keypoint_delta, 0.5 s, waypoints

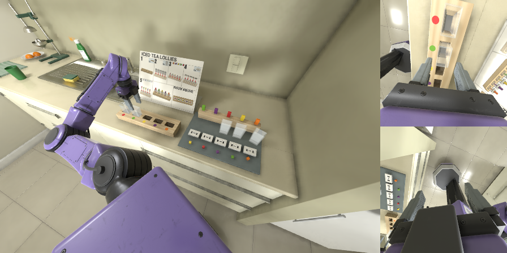R 361 247 -54, 0 100 0, 15 0 -99, 94. L -300 449 534, 1 100 0, 38 0 93, 52. Head 46 50. Camera 567, 0 77 64, 100 0 0

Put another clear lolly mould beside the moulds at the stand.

R500500500 L699494456501499500501499500
